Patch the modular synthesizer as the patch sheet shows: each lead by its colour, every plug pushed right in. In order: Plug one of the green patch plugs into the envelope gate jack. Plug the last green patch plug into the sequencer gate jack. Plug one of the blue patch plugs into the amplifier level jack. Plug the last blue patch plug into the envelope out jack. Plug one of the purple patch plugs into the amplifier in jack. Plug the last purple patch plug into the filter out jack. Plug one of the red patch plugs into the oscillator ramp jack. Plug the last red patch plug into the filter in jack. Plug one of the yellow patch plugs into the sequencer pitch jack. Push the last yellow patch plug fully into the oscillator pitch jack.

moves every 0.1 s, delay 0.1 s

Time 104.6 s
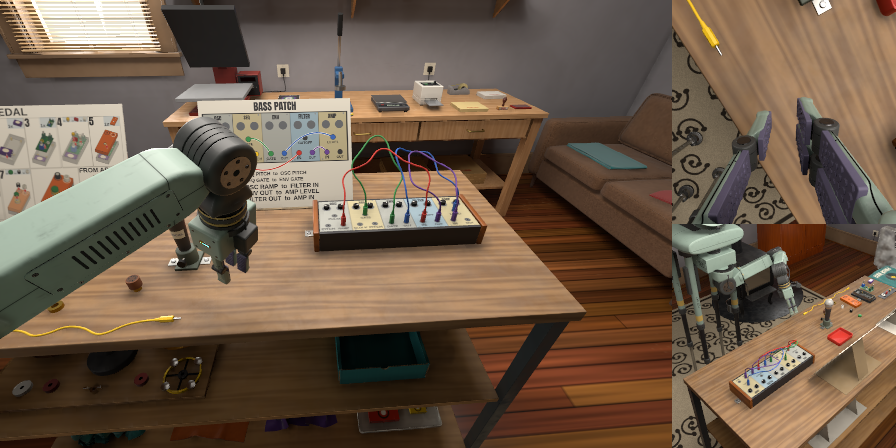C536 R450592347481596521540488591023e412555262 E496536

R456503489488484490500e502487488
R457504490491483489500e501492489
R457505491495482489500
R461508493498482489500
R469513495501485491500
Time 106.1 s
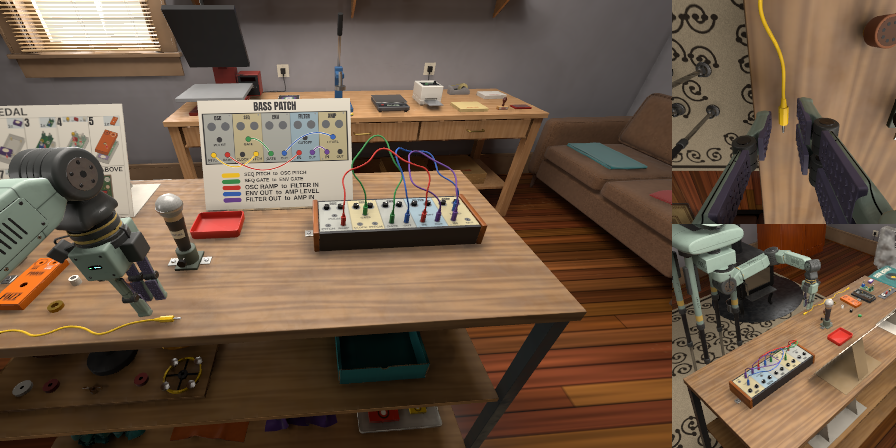C536 R416605339509600501493500600023e409560250 E496536

R501517500
R500513499
R500509500500500501496
R500505500
R500503500500500500478
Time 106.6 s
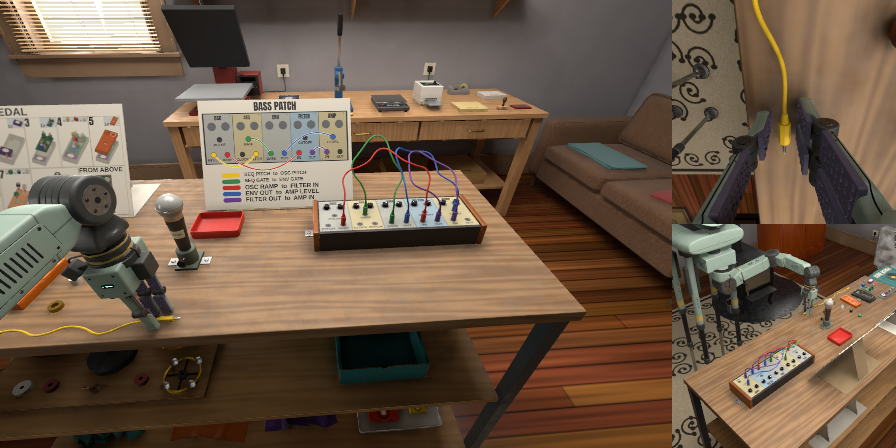C536 R416614339508600501493500600022e408564249 E496536

hold
hold
hold
hold
hold
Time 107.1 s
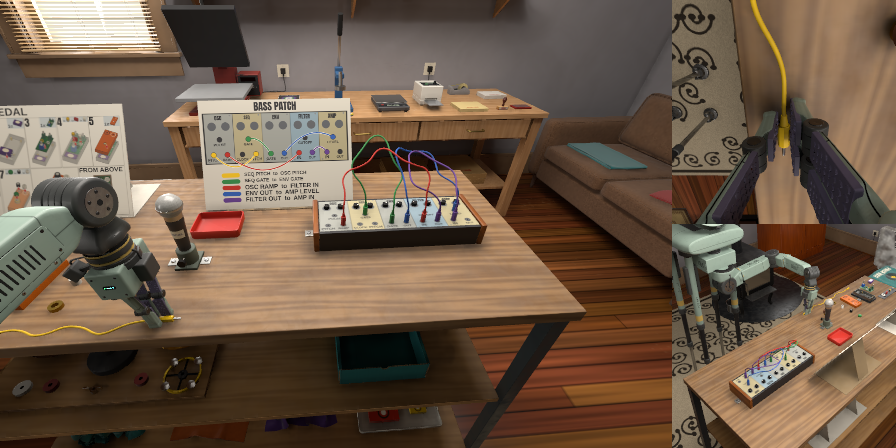C536 R416614339508600501493500600011e408565249 E496536

hold
hold
R501487500
R504473499500500502500
R517467499502499508500
R529468499503498514500
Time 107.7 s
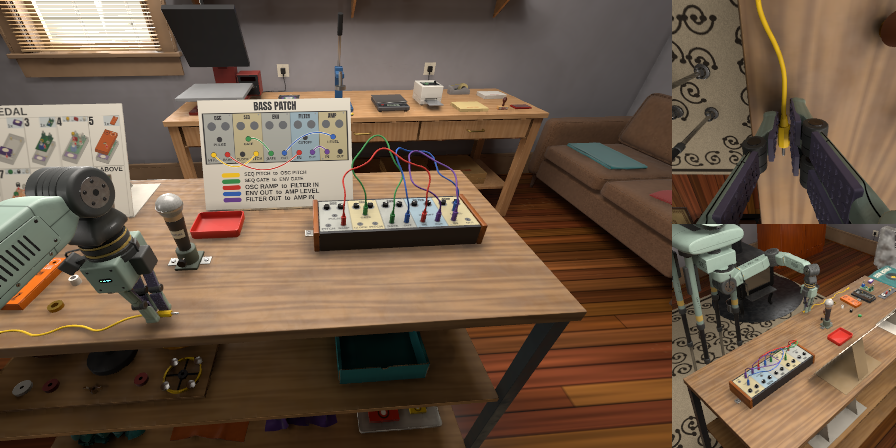C536 R417607339506600501492499600010e409558249 E496536

R538473499503501519500e509468503
R541480499503504520500
R543484501502507519500e512471516
R547485502501510518500e509484528
R546486503501512516500e510488532
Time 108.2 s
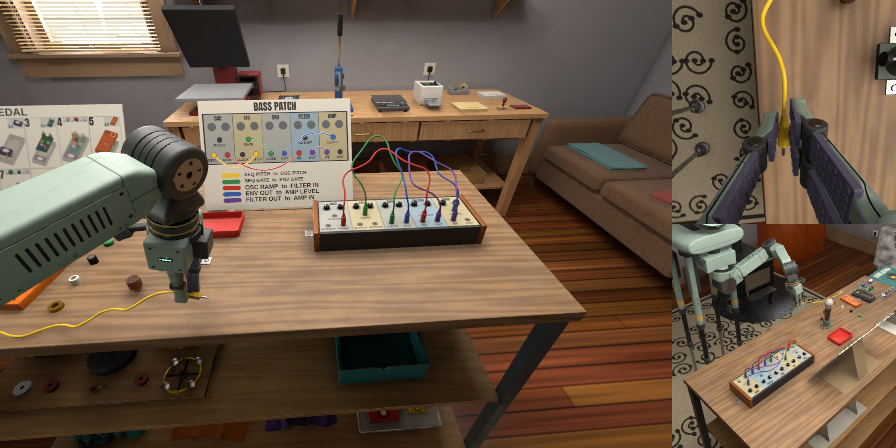C536 R439594339470595509501491600010e415543256 E496536

R547487505501514516500e514483534
R546488506501515515500e515490540
R547488508502516514500e517491541
R546489510503517513500e523484537
R545490511503517513500e527479533
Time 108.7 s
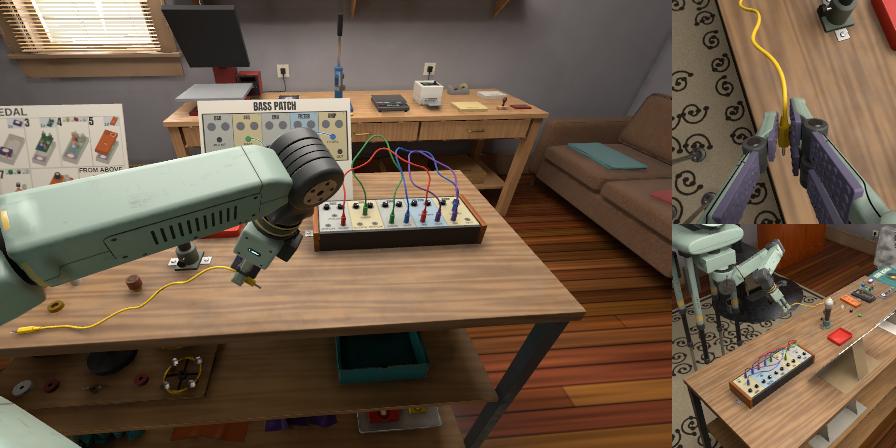C536 R463588341450584522528492596010e422538273 E496536

R545490512504518513500e530480532
R543491514504518512500e527492534
R544491517505519511500e525500536
R542492519506519511500e527496530
R542492521508519511500e526500529
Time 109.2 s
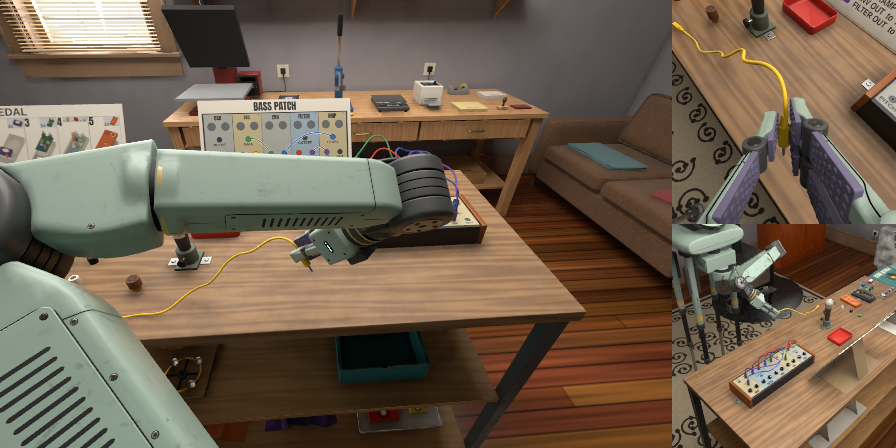C536 R490582350443566549563497578010e441530295 E496536

R541493522509519511500e523506529
R538494525509518510500e521505524
R535495528510518509500e517509522
R533496531512517508500e514512520
R531498534513516508500e512518521
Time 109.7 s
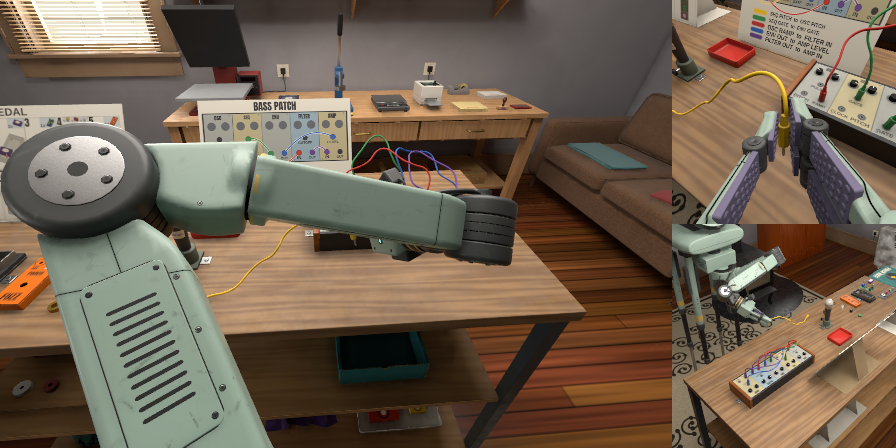C536 R509579362452547574584500555010e451532307 E496536

R527501536514513507500e513515518
R523505539515510506500
R517510543515506506500
R510516545514503505500
R502522537509501503500
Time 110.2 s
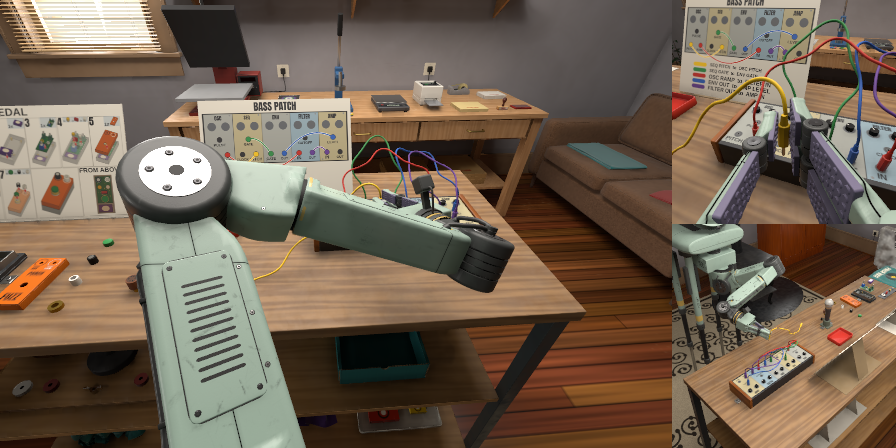C536 R524580382464519591593500537010e461539317 E496536

R497525527505499502500
R496523515e509508508
R498518505e505501503
R498510501
hold
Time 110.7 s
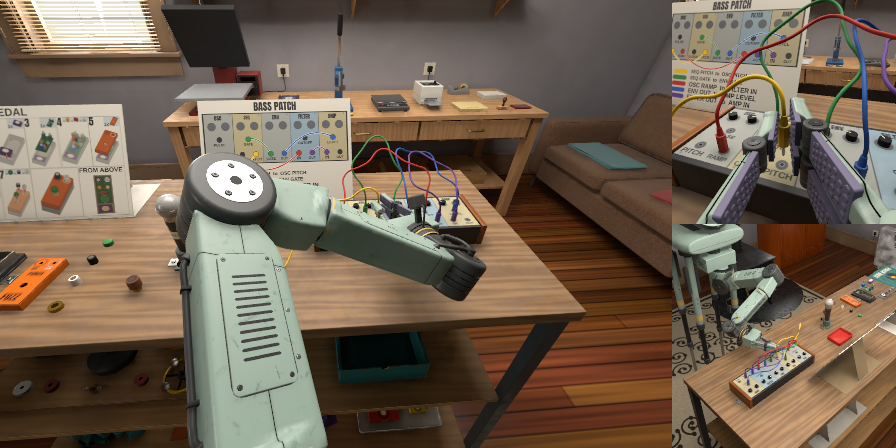C536 R524591394463508593593500537010e468545323 E496536

hold
hold
R498502500
R498504501
R499504501
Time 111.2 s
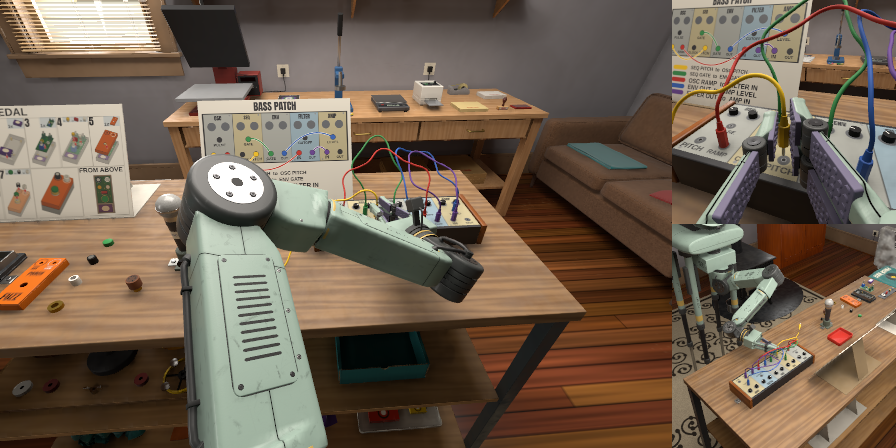C536 R524593395463509592593500537010e467546324 E496536

R500504501
R500506500
R500506500
R500504500
hold
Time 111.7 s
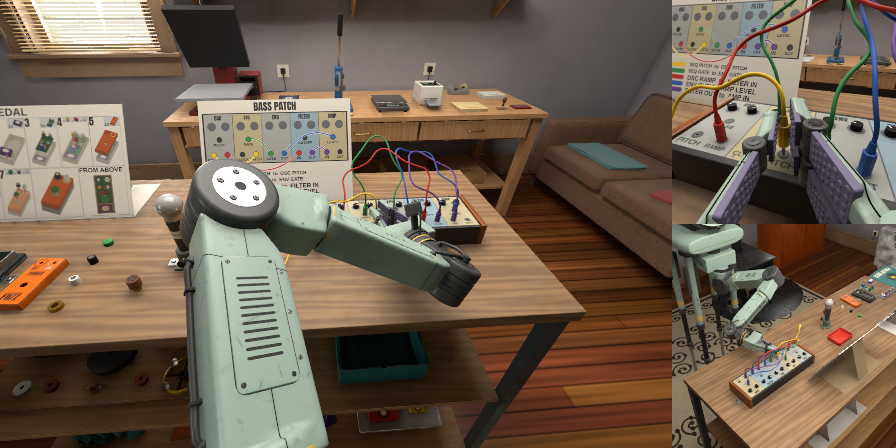C536 R524595395463508593593500537010e468548324 E496536

hold
hold
hold
hold
R500506500
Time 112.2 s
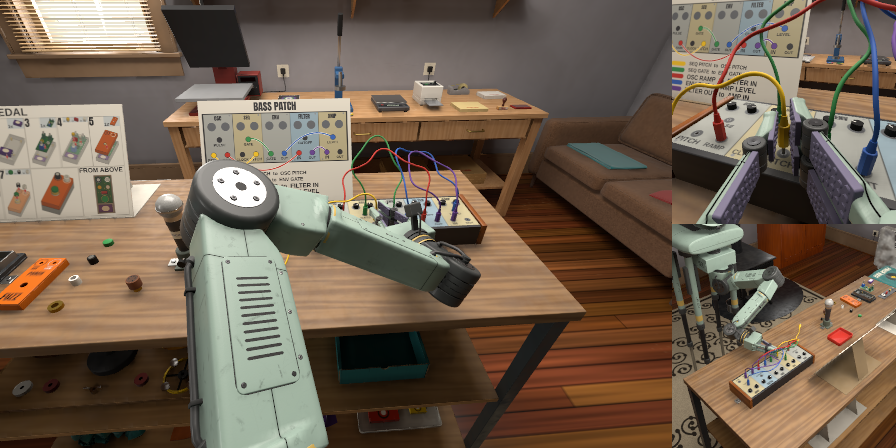C536 R524595395463509593593500537010e468548324 E496536

R500510500
R500512500
R500511500
R499511500
R499510500
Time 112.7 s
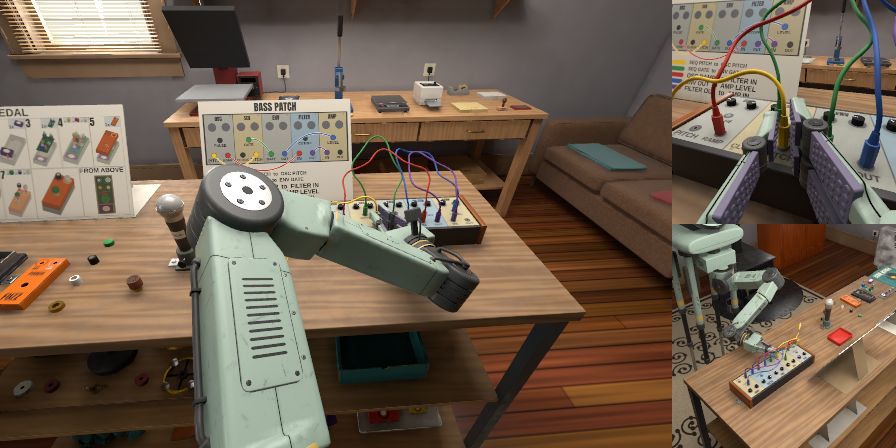C535 R524598395463507593593500537010e469550326 E496536

hold
hold
R500504500
R500501500
R500500500
R500499500
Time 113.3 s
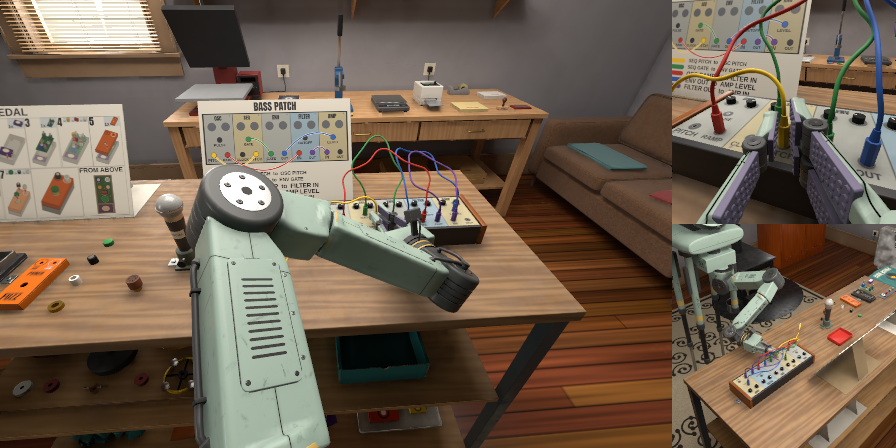C536 R524598395463508593593500537010e468550325 E496536

hold
hold
hold
R500499500500500500513
hold
hold
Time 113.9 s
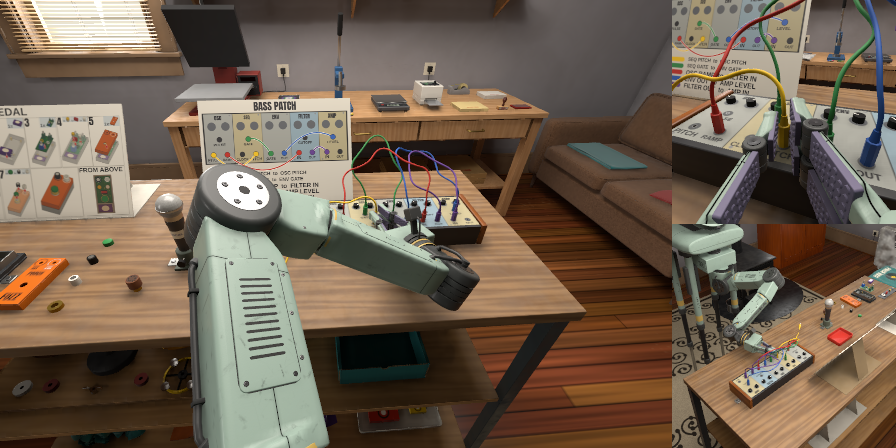C536 R524598395463509592593500537010e468549325 E496536

hold
R500501500
hold
R501500498
R504497487
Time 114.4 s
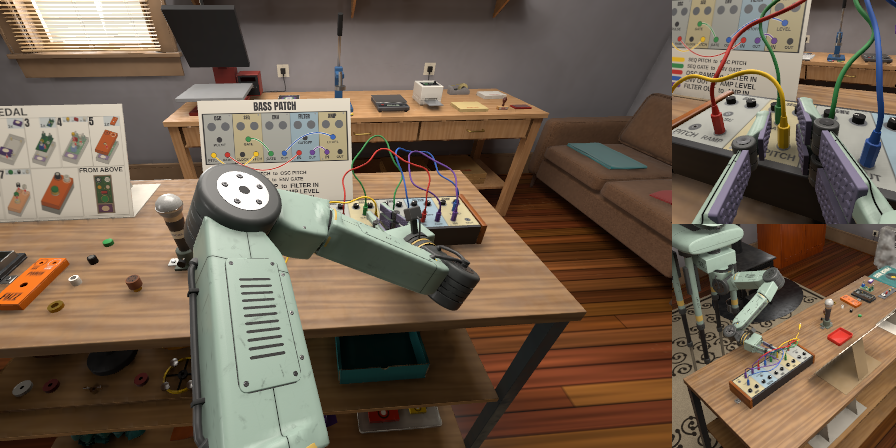C536 R524598395463509592593500537023e468549325 E496536

R508493477499501500500
R506494474491503499500e492486491
R501496475483506499500
R496499479479509501500e465485478
R492501485477511503500e457501478
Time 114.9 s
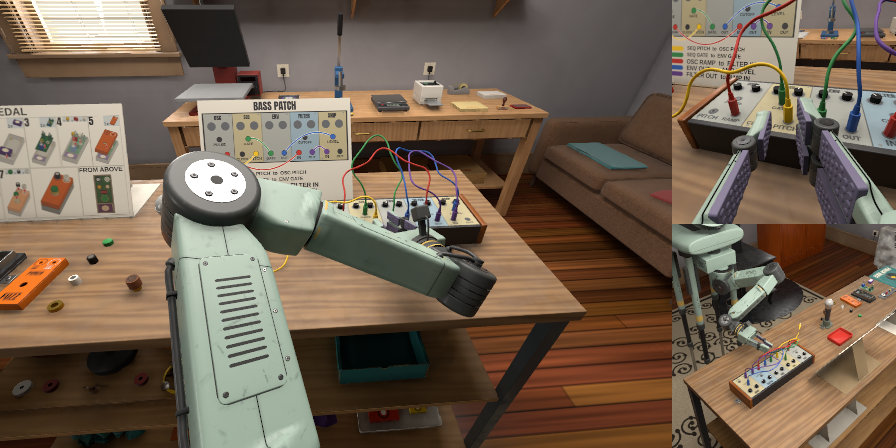C536 R525596382471529591596507528023e460543319 E496536

R489501488478512505500e456515480
R486500488479512506500e458522481
R484498489482512507500e463519480
R482498490483513508500e469506476
R480498490484513508500
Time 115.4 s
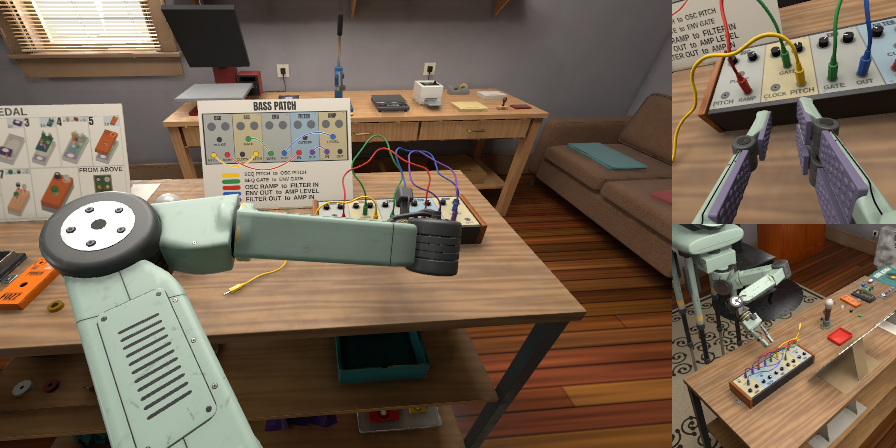C536 R519595376484557581597523502023e442550310 E496536

R478498490485512507500
R477498490486512507500
R477497490487512507500
R476496491487511506500
R475496492487511506500
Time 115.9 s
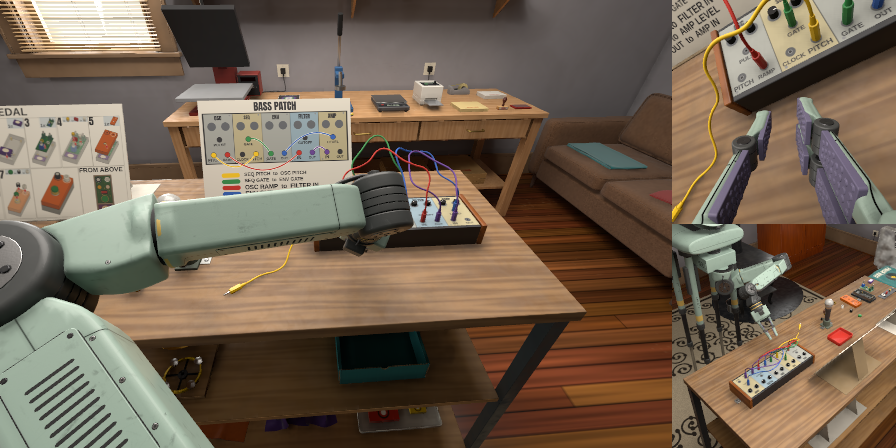C536 R506594370492575565590533472023e429549296 E496536

R473496491487512506500
R472496491487511505500
R471495491487511505500
R470495492487512505500
R469494492486512504500
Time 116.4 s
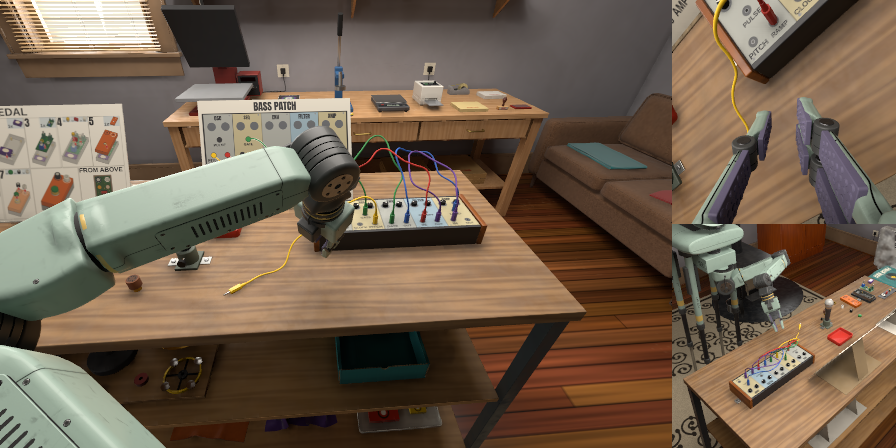C536 R491591365497589546578531445023e422550285 E496536

R468494491486511504500
R466493491486512505500
R466494492486513505500
R465494492484513505500
R466494492484513504500e503492500
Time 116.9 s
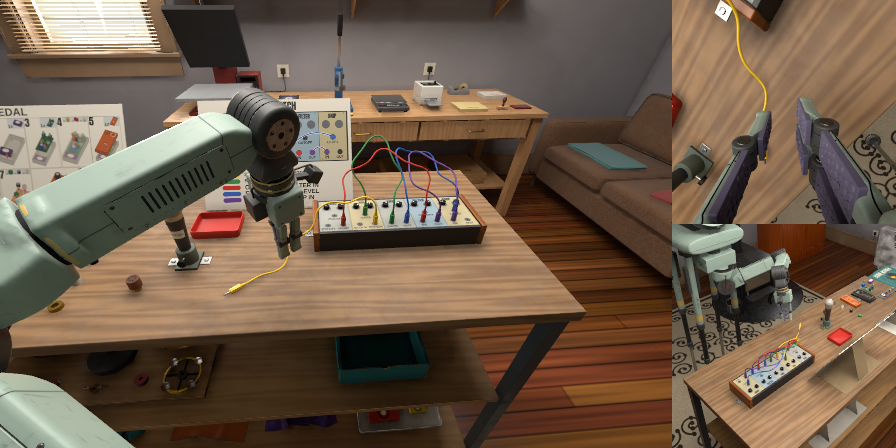C536 R471588360497598519558517420023e419550280 E496536

R466495493485514504500
R466498493487514505500
R471505495489512504500
R480512497493508503500
R490516499
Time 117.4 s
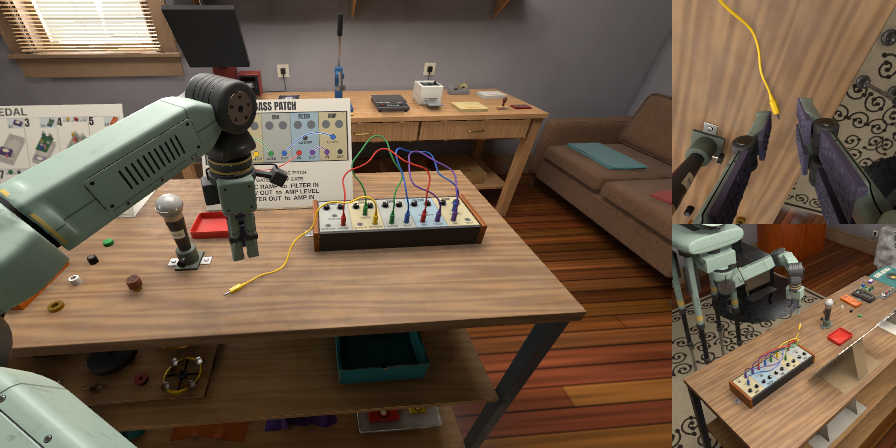C536 R456588357494600498538501408023e420549280 E496536

R497515500
R500510500500500501500
hold
R500500500
hold
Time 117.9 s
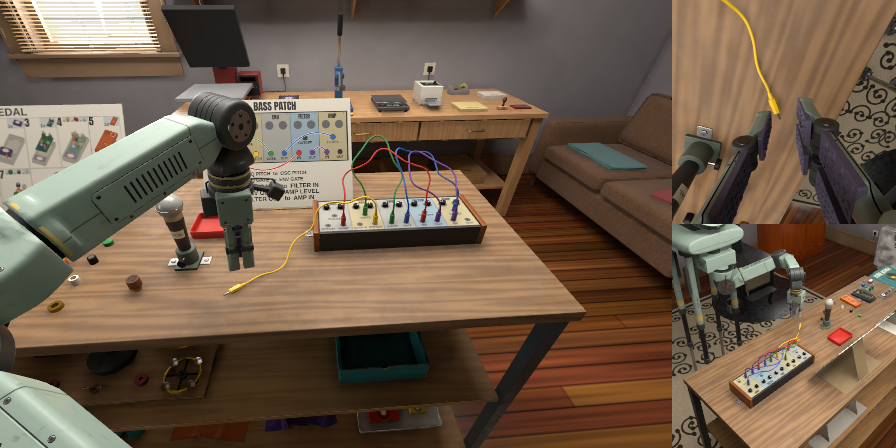C536 R454593357492600497537500407023e419551280 E496536

R499501500500499500500
R496510504500491500500
R493522507500483500500
R491534509499479500500
R492540508500480500500
R495533505500488500500
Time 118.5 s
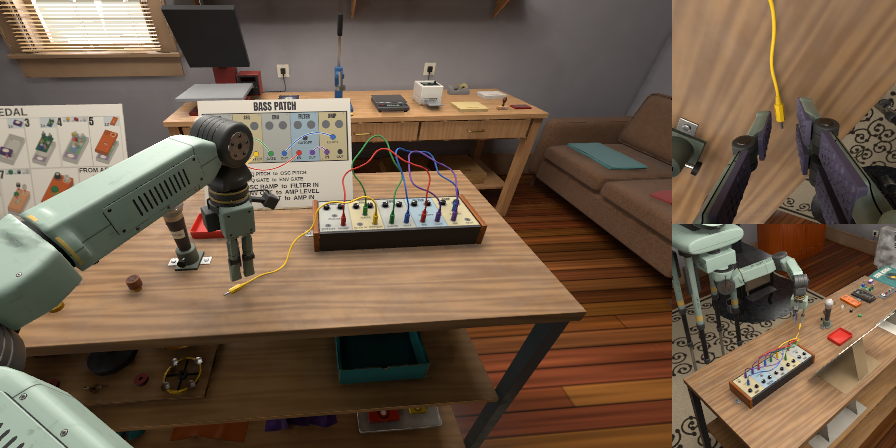C536 R451604360493600494559499419023e418555282 E496536

R498522501
R500513500
R500509499501500500496
R500505500
R500502500500500500478
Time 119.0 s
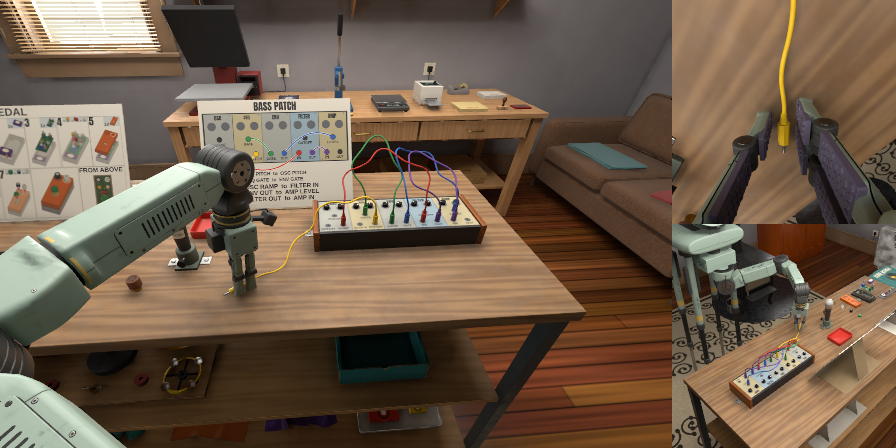C536 R450614360493600494564500423020e417560282 E496536

hold
hold
hold
hold
hold
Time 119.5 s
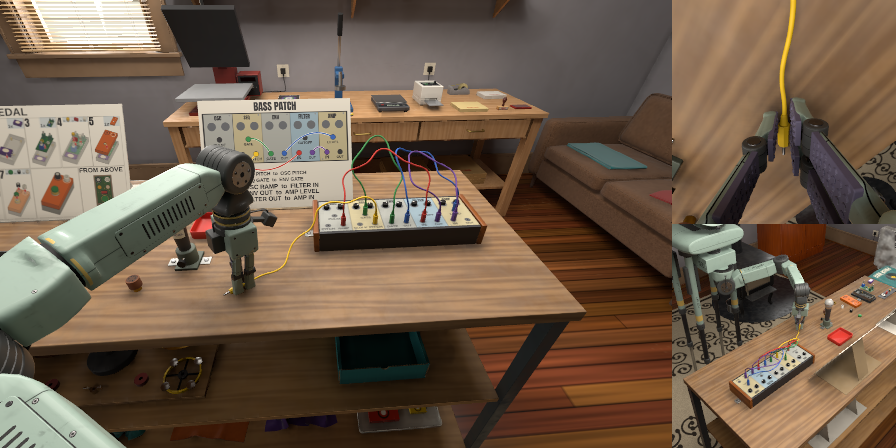C536 R450614360493600494564500423010e417560282 E496536

hold
hold
R501487500
R502474501502500499500
R507470505510498495500
R511472509518495492500
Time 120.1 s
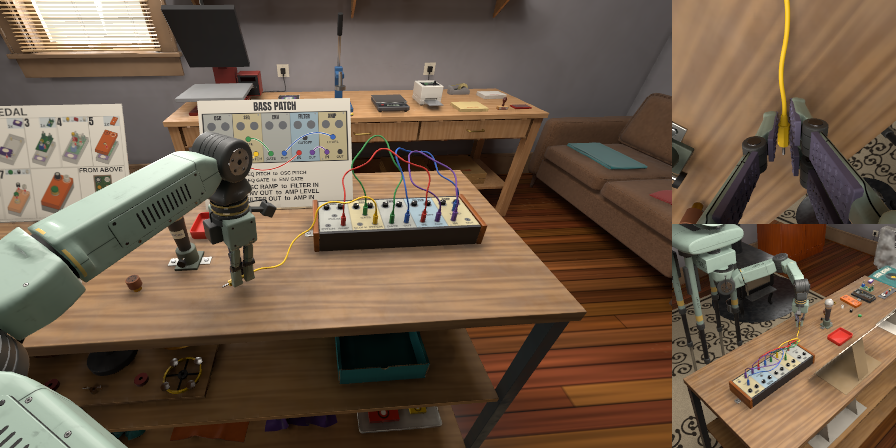C536 R451607361495600498565501424010e417558282 E496536

R513476511522494490500
R515479512524495490500
R516481513524496490500
R518481514524495490500
R520480515523495490500
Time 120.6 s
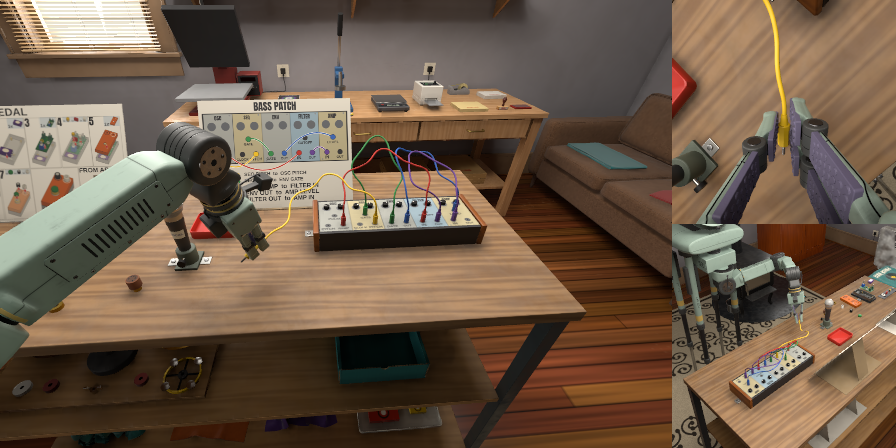C536 R459595368511591539573519435010e411562268 E496536

R522480516523495490500
R523480516523495489500
R525480517522496488500
R525482517520496487500
R526484516519495485500
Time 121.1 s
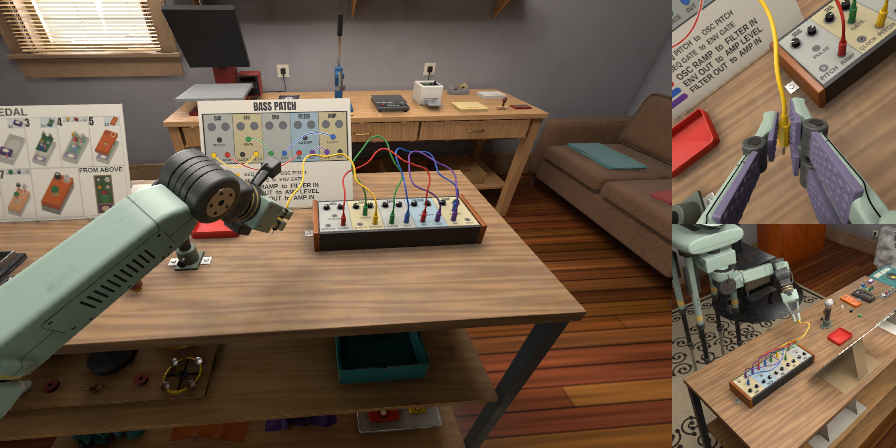C536 R472583377521564574584527453010e409573262 E496536

R526487515518496484500e502539508
R526490515517497484500e505545512
R524495515515497483500e509551514
R523501514514497482500e515557515
R521510515514498484500
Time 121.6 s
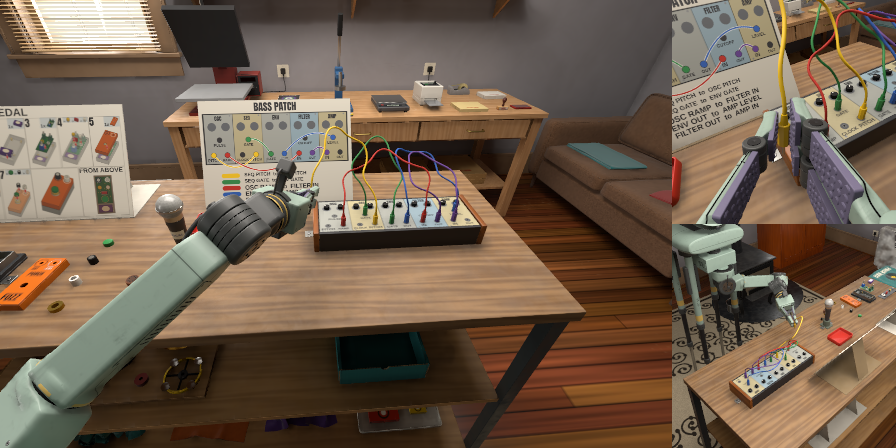C536 R485578385530530591593511465010e411594268 E496536

R518518516513499487500
R513525515509499491500
R509527514505499496500
R505524509502500499500
R502518503
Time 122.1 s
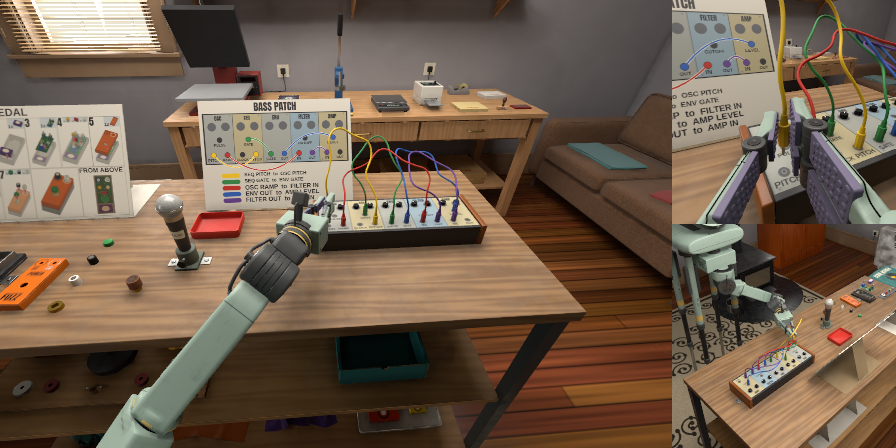C536 R493589393532509594595500468010e423625272 E496536

R499509500
R499503500
hold
hold
hold
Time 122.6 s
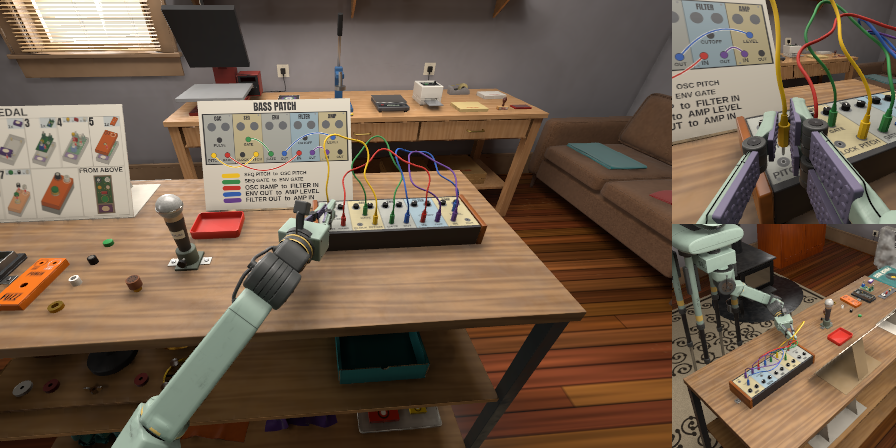C536 R493593393532509594595500468010e425628270 E496536

hold
hold
R500502500
R500504500e499501498
R500505500e499501498
R500505500
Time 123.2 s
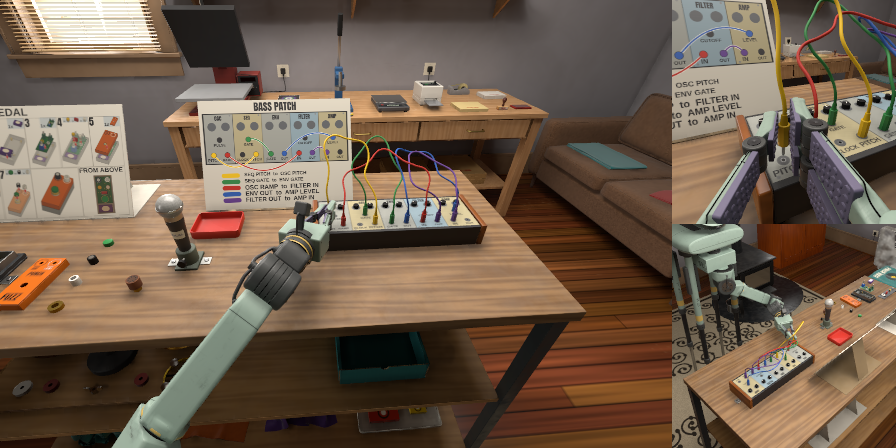C536 R493594393532509594595500468010e425628270 E496536

R500506500
R500506500
R500504500
hold
hold
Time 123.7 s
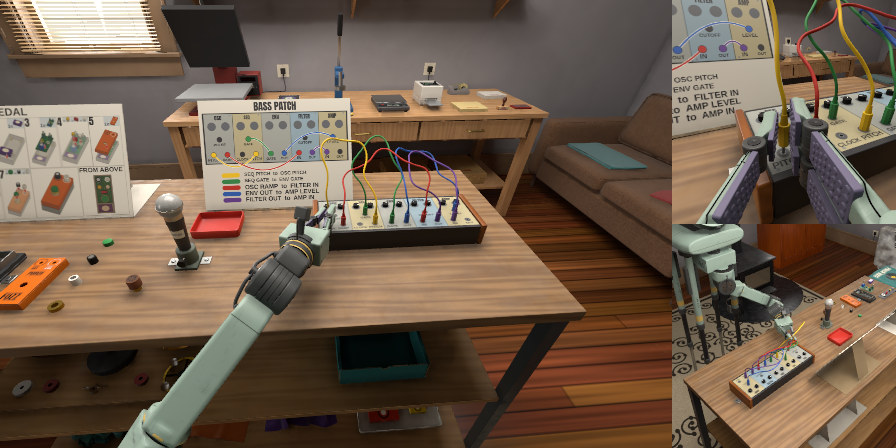C536 R493596393532508594595500468010e426630269 E496536

R500506500
R500510500
R500512500
R500511500
R500511501
